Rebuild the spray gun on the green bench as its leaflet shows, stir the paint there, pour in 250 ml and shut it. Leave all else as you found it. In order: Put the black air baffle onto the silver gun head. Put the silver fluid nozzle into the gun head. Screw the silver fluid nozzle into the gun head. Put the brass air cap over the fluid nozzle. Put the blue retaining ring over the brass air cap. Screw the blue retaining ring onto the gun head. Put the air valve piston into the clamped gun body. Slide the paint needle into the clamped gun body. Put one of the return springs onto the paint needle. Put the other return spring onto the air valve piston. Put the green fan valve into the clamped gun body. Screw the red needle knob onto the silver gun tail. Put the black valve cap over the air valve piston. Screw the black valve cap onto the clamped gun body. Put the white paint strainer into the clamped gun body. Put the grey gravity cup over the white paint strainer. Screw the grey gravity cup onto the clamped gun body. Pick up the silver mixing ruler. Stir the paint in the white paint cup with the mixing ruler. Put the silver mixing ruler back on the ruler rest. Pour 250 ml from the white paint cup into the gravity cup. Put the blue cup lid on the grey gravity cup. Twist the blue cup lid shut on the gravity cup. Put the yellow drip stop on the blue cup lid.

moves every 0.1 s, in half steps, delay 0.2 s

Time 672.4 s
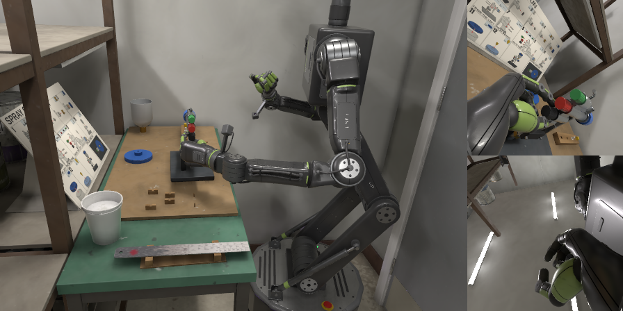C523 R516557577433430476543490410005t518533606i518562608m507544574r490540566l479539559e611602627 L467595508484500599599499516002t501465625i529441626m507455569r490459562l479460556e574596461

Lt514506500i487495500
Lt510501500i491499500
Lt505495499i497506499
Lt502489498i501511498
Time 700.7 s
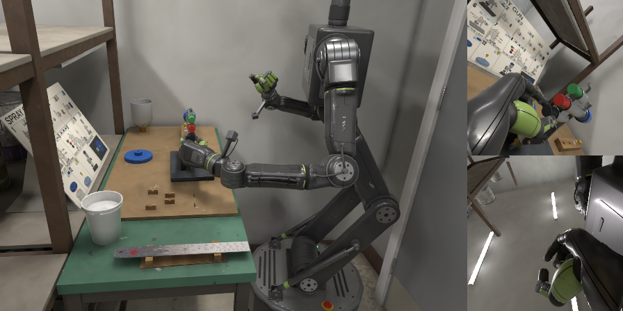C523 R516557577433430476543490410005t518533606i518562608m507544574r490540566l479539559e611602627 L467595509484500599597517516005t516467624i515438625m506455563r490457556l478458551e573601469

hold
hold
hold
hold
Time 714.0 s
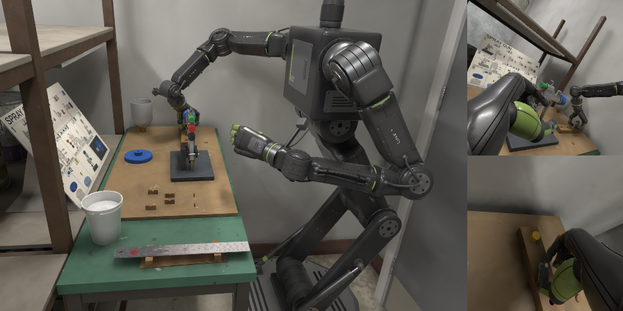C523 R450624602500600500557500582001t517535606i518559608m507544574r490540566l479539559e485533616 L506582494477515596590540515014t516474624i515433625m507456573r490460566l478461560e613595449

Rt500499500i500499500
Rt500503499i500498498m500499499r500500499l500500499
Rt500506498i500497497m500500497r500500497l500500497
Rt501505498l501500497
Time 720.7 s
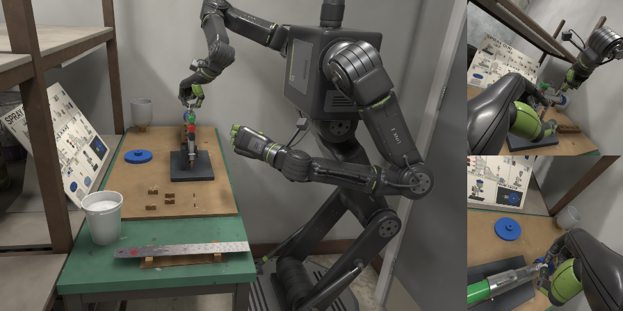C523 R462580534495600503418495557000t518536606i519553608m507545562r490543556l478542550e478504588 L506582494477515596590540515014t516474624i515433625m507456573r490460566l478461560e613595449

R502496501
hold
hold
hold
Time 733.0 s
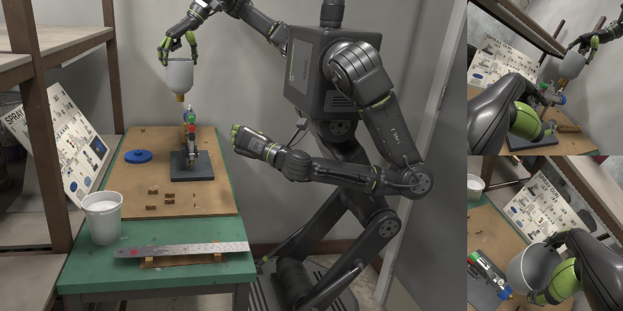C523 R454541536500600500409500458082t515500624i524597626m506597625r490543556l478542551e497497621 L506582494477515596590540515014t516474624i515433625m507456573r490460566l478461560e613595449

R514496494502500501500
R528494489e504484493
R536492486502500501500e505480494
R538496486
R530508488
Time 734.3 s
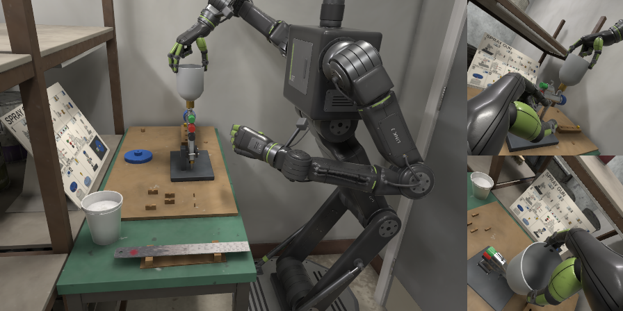C523 R463545533500600501409500458082t515500624i524597626m506597625r490543556l478542551e497496619 L506582494477515596590540515014t516474624i515433625m507456573r490460566l478461560e613595449

R500498500
hold
R500500500498500499500
R500500500
R500500500
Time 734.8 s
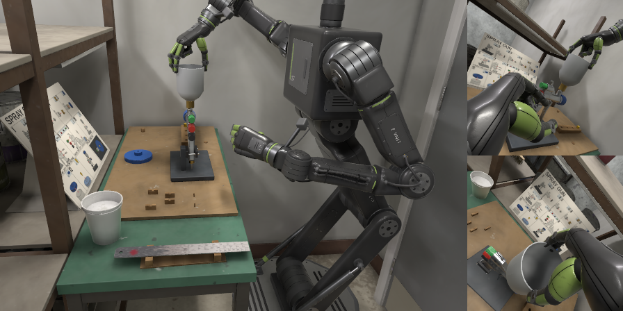C523 R463545533499600502409500458082t515500624i524597626m506597625r490543556l478542551e497495619 L506582494477515596590540515014t516474624i515433625m507456573r490460566l478461560e613595449

R502502501
R502502501
R500502500
hold
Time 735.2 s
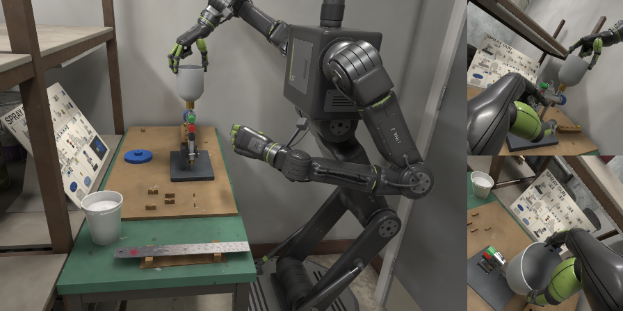C523 R463546533500600501409500458082t515500624i524597626m506597625r490543556l478542551e497496619 L506582494477515596590540515014t516474624i515433625m507456573r490460566l478461560e613595449

R503502499
R503502499
hold
R500502500
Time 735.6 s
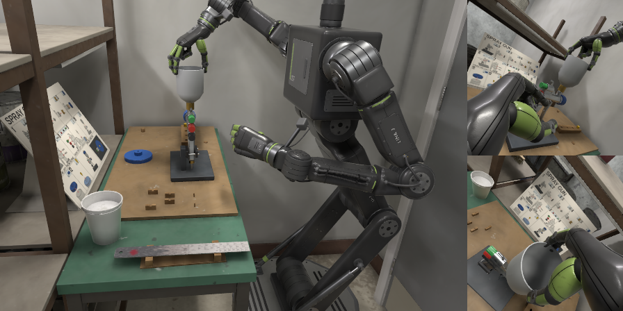C523 R463547533500600501409500458082t515500624i524597626m506597625r490543556l478542551e496496619 L506582494477515596590540515014t516474624i515433625m507456573r490460566l478461560e613595449

Rt502525500i498487501
R500498500
hold
hold
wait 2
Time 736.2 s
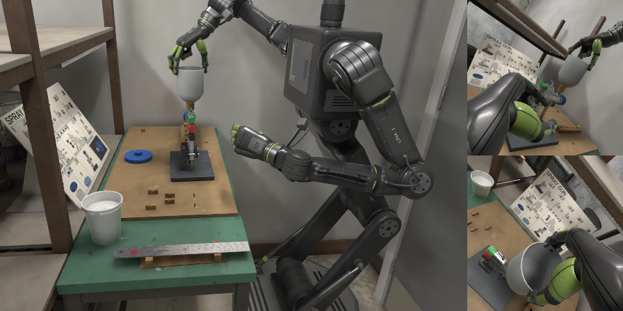C523 R462547533500600501409500458082t516500624i524597625m506597625r490543556l478542551e496496619 L506582494477515596590540515014t516474624i515433625m507456573r490460566l478461560e613595449

hold
hold
hold
hold
hold
Rt500525500
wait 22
Rt500524499m501489499
hold
hold
hold
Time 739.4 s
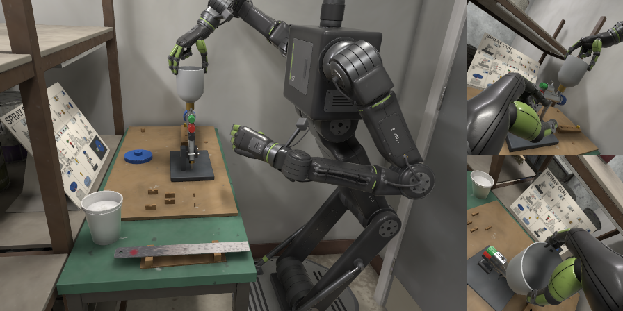C523 R462547533500600501409500458082t515500624i524597625m506597625r490543556l478542551e496496619 L506582494477515596590540515014t516474624i515433625m507456573r490460566l478461560e613595449

R503496499501500503500
R503494499
R503496499502500501500
R501498498
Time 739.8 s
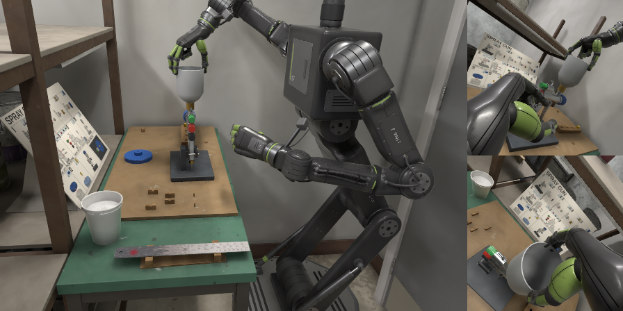C523 R462547533499600501409500458082t514500624i524597625m506597625r490543556l478542551e496496619 L506582494477515596590540515014t516474624i515433625m507456573r490460566l478461560e613595449

R501500498
R501502498
hold
R502502501
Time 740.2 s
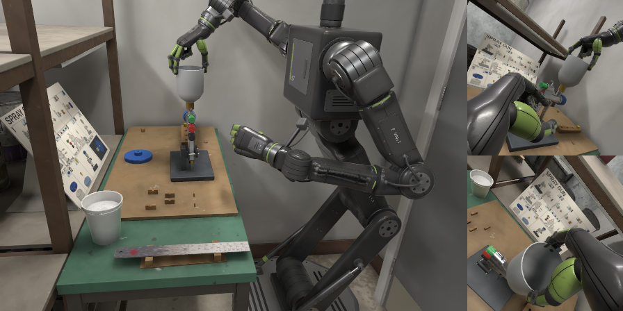C523 R463547533499600502409500458082t514500624i524597625m506597625r490543556l478542551e496496619 L506582494477515596590540515014t516474624i515433625m507456573r490460566l478461560e613595449

R502504501
hold
R501504498
R501502498
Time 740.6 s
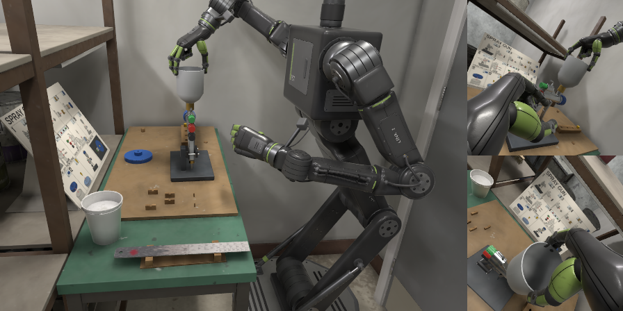C523 R463548533498600502409500458082t514500624i524597625m506597625r490543556l478542551e496496619 L506582494477515596590540515014t516474624i515433625m507456573r490460566l478461560e613595449

R503502499
R503502499
R503504499
R503498499t503523500i499486502m500488500
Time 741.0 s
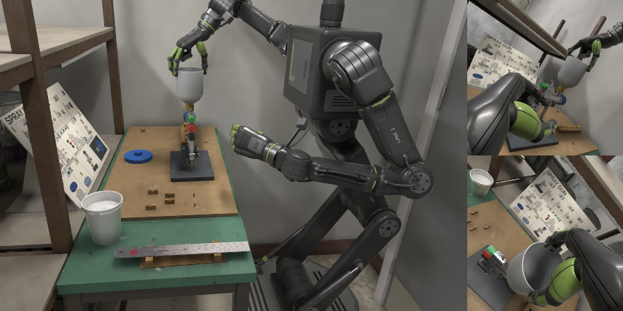C523 R462548533499600502409500458082t514501624i523597625m506597625r490543556l478542551e496496619 L506582494477515596590540515014t516474624i515433625m507456573r490460566l478461560e613595449

hold
hold
R503498499
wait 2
R503498499499508502500
R503498499499524502500t503521500i499488501m501489500
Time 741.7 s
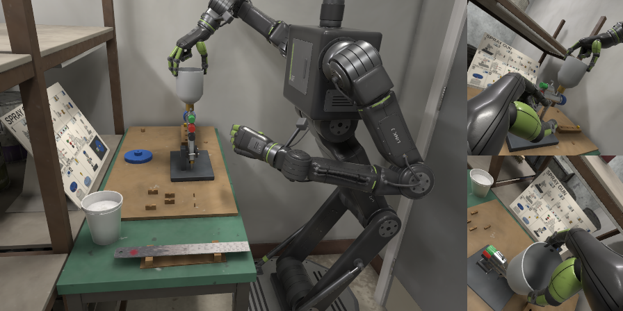C523 R462548533499600502409500458082t514500624i524597626m506597625r490543556l478542551e496497619 L506582494477515596590540515014t516474624i515433625m507456573r490460566l478461560e613595449

R504498497500536500500t503520500m501490500
R502498496502540501500t503519500i498489501
R502498496501540503500m500490500
R502498496499540502500
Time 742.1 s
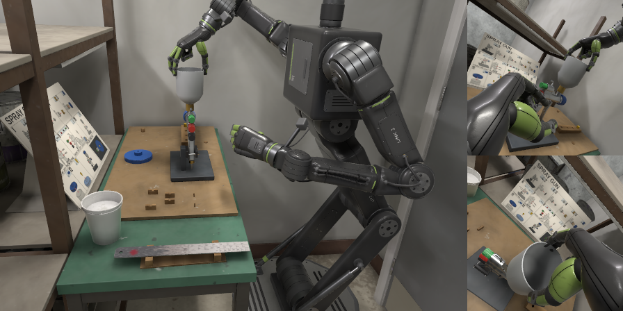C523 R462548533499600502404500472082t514500624i524597625m506597625r490543556l478542551e495494616 L506582494477515596590540515014t516474624i515433625m507456573r490460566l478461560e613595449

R501498498499540502500t504518500
R501498498499540502500
R501498498501540503500
R501498498501542503500
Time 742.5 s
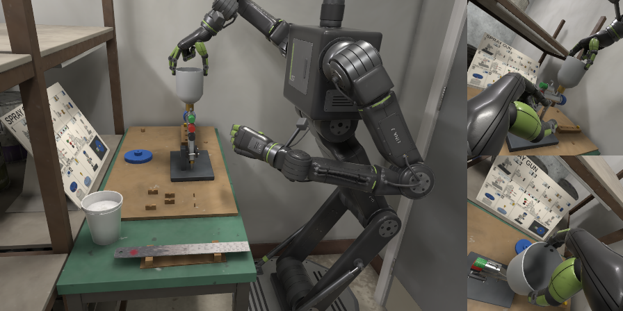C523 R462548533499600502400499500082t514500624i524597625m506597625r490543556l478542551e492490608 L506582494477515596590540515014t516474624i515433625m507456573r490460566l478461560e613595449

R501498498499542502500
R499498497499540502500
R499498497499540502500
R501498498499540502500
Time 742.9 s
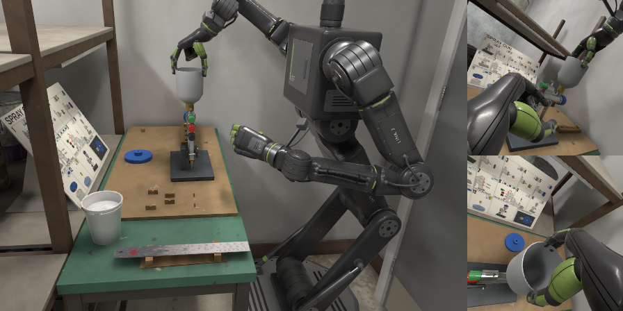C523 R462548533500600502405499530082t515500624i524598625m506597625r490543556l478542551e490487600 L506582494477515596590540515014t516474624i515433625m507456573r490460566l478461560e613595449

R501498498499540502500
R499498497501540503500
R499498497501540503500
R498498499499540502500
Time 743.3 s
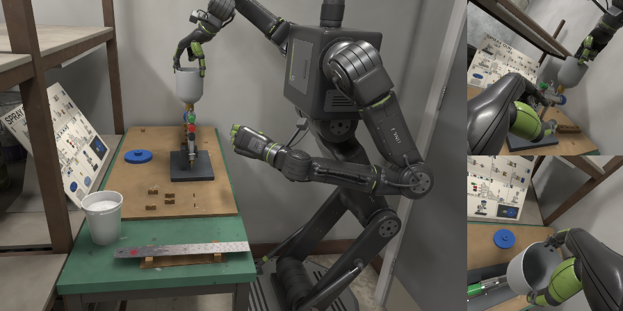C523 R462548533500600501415499553082t515500624i524598625m506597625r490543556l478542551e489485592 L506582494477515596590540515014t516474624i515433625m507456573r490460566l478461560e613595449

R500498500499540502500
R500498500501540503500
R500498500501540503500
R500498500499540502500
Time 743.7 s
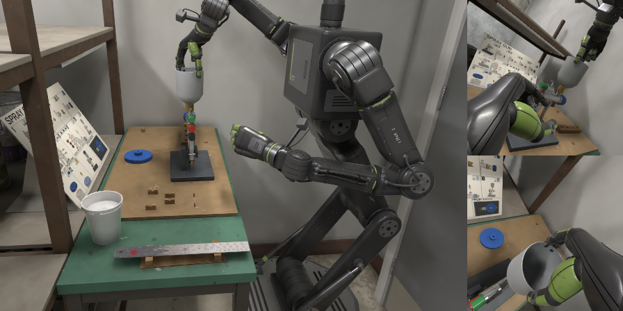C523 R462548532500600500437500577082t515500624i524597625m506597625r490543556l478542551e487485586 L506582494477515596590540515014t516474624i515433625m507456573r490460566l478461560e613595449

R500498500499540502500t502517501m500491500
R500498500499540502500
R500498500500540500500
R500498500500540500500
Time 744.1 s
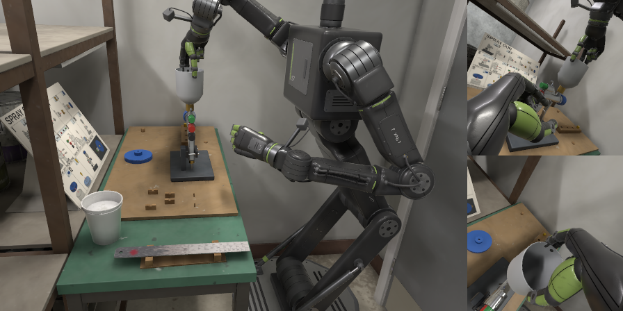C523 R462548532499600500462500593082t515500624i524597625m506597625r490543556l478542551e486485581 L506582494477515596590540515014t516474624i515433625m507456573r490460566l478461560e613595449

R500498500502540501500
R502498501499538502500
R501498503499538502500
R499498502500540500500
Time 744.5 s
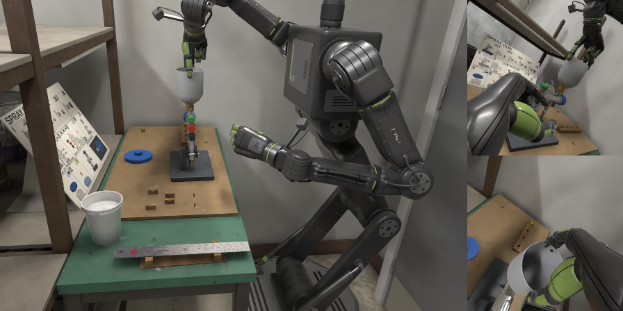C523 R462548532499600500491500600082t515500624i523597625m506597625r490543556l478542551e485487577 L506582494477515596590540515014t516474624i515433625m507456573r490460566l478461560e613595449

R499498502500540500500
R501498503499540502500
R502500501499540502500
R502500501499538502500
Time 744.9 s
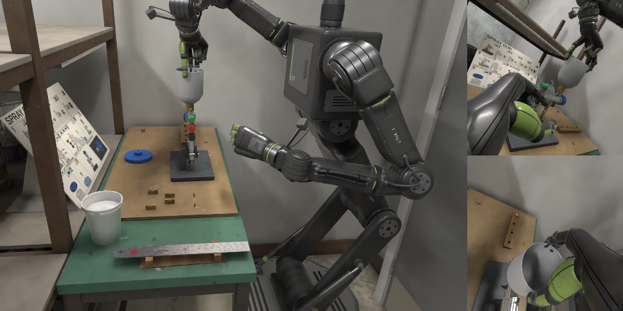C523 R462548533499600500516501599082t515500624i523597625m506597625r490543556l478542551e484488575 L506582494477515596590540515014t516474624i515433625m507456573r490460566l478461560e613595449

R501498503499538502500
R501498503500540500500
R501498503500540500500
R503498504499540502500
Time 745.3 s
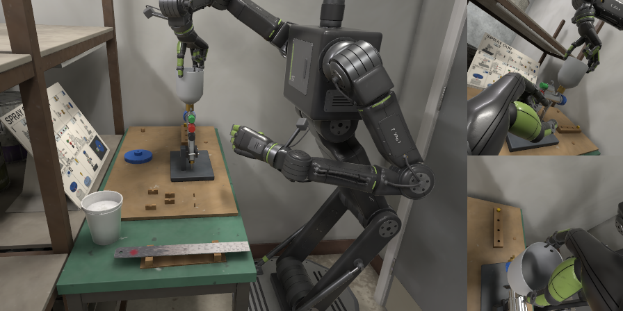C523 R462548533497600500547501588082t515499624i523597625m506597625r490543556l478542551e483489575 L506582494477515596590540515014t516474624i515433625m507456573r490460566l478461560e613595449

R503498504499540502500
R503498504497540501500
R503498504497538501500
R503498504499538502500
